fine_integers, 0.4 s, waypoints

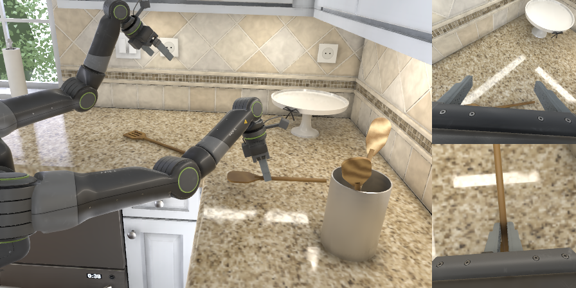R 761 -253 57, 20 -26 -94, -70 -71 5, 11. L 728 239 339, 71 -3 -70, -1 -100 3, 110. Camera 7 -846 564, 62 67 -40, 74 -67 3
76143,-25263,5727,27246,-11071,4366,1120,72776,23897,33902,28745,-13,11978,11000

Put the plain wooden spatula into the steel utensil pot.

74691,-30064,12384,26179,-5865,3013,33,72751,23907,33914,28744,-14,11978,11000
